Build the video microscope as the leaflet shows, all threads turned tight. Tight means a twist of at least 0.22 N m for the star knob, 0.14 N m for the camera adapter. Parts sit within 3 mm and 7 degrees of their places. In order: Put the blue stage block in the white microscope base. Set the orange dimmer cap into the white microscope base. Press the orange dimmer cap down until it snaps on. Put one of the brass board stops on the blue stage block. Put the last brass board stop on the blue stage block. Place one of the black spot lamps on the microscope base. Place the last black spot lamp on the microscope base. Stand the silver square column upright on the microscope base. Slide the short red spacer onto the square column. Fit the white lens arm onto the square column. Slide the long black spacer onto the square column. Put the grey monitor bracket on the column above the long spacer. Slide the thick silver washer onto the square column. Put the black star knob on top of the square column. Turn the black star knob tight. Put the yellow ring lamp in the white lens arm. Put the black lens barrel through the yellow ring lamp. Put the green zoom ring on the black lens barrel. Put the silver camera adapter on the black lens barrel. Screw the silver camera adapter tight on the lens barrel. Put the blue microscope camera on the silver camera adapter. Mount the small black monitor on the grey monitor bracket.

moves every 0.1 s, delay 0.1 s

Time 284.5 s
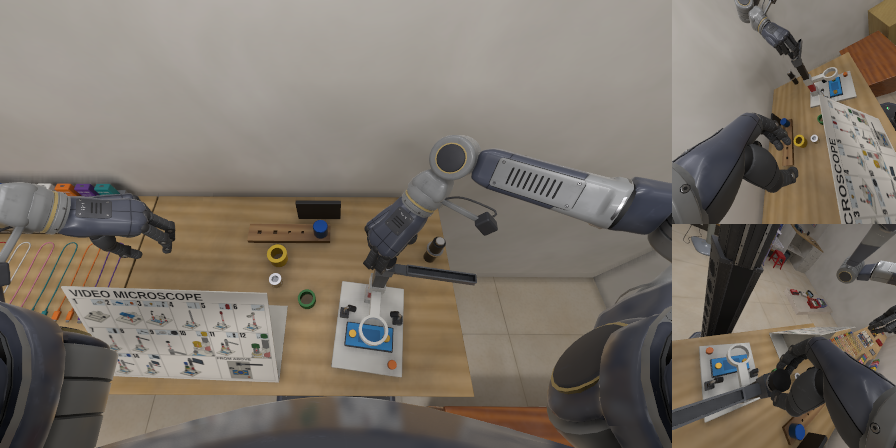C561 R528639309500600501416501447029t514524624i524568625m506568625r490541558l479540552e613576288 L419622306500600500407500464034t515478624i524429626m506429625r490460566l479461560e398611237 E500560

R501500498501548500500t502506499r499501499l500501500
R501500498500545500500i499498499m500498499r499501500e512509467
R500501498499543501500t502504499i500498499r500500501l500500501e506524467
R500501498500542501500m500498500r500500502l500499502e498536467
R500500498500542500500t503506499
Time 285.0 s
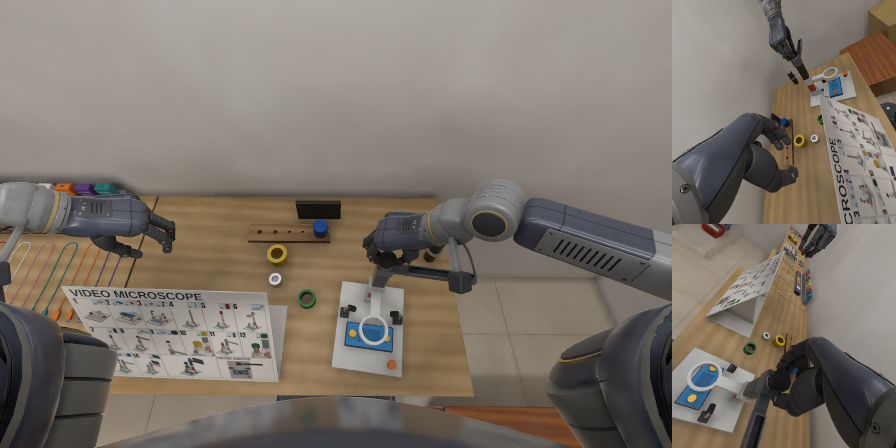C561 R528639309500600501405500532030t514524624i524569625m506569625r490542557l478541552e622579268 L419621307500600500407500464034t515478624i524429626m506429625r490460566l479461560e398611237 E500560

R500500498500544500500t503511498i499495499m500495499l501500500
R500500499500548500500t503512498m500494498r500500499
R501500500500552500500t503511498r500501498l500501498
R501500500500554500500t502509498r500501498
R500500500500554500500t502508498
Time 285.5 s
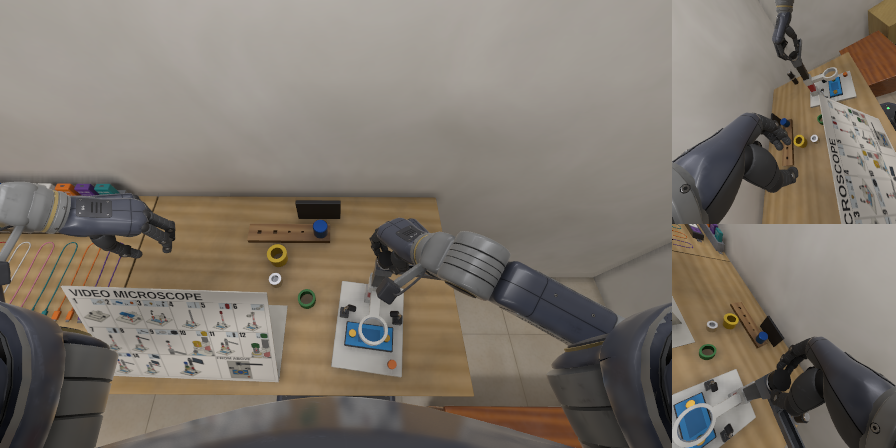C560 R527639309499600501463498593029t515525624i524569625m506569625r490542558l479541552e608609253 L419621307500600500407500464034t515478624i524429626m506429625r490460566l479461560e398611237 E500560

R500500499499551499500t502507499i499495499m500495499r500500499
R501500497499547499500t502506499i499496499m500496499e418536484
R501501495499532499500t501503500i500499500m500498500
R501501495499513499500t500501500i500501500m500501500
Rt500499500i500502500m500502500
